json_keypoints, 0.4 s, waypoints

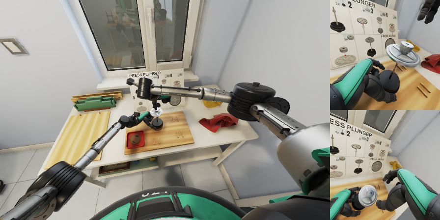R 519 -51 1007, 9 -1 -100, 73 -68 7, 59, tips 15 10 124, 23 84 125, 6 84 125, -10 40 66, -22 39 60. L 531 -17 827, -19 -73 -65, -97 25 0, 56, tips 18 2 125, 17 -95 125, 6 -44 66, -10 -43 58, -22 -40 52. Base. Head -9 47. Camera 88 -12 1434, 66 -10 -74, -15 -99 0
{"right": {"points": [507.4, -50.6, 1126.9, 489.7, -24.2, 1004.6, 547.5, -78.4, 1010.3], "thumb": [15.0, 9.6, 124.4], "index": [23.2, 84.0, 125.4], "middle": [6.0, 84.1, 125.3], "ring": [-9.8, 40.5, 65.9], "little": [-21.7, 39.1, 59.7]}, "left": {"points": [554.5, 70.9, 905.6, 494.3, -7.4, 827.4, 568.2, -26.8, 827.3], "thumb": [17.5, 1.7, 124.5], "index": [16.5, -95.2, 125.5], "middle": [6.2, -44.2, 66.3], "ring": [-9.9, -42.6, 57.9], "little": [-22.2, -40.5, 51.8]}, "base": [0.0, 0.0, 0.000], "head": [-0.151, 0.815]}

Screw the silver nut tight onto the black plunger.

{"right": {"points": [472.3, -90.0, 1137.9, 466.9, -68.1, 1013.5, 535.1, -105.9, 1029.4], "thumb": [15.1, 9.7, 124.3], "index": [23.2, 84.2, 125.4], "middle": [6.0, 84.3, 125.3], "ring": [-9.8, 40.5, 66.1], "little": [-21.5, 39.1, 59.7]}, "left": {"points": [560.6, 92.0, 924.8, 495.9, 14.9, 846.7, 578.7, -6.8, 846.5], "thumb": [15.4, 8.8, 124.5], "index": [15.0, -102.7, 125.2], "middle": [6.1, -43.6, 74.1], "ring": [-9.9, -40.5, 64.6], "little": [-21.6, -39.4, 56.8]}, "base": [0.1, 0.2, 0.000]}
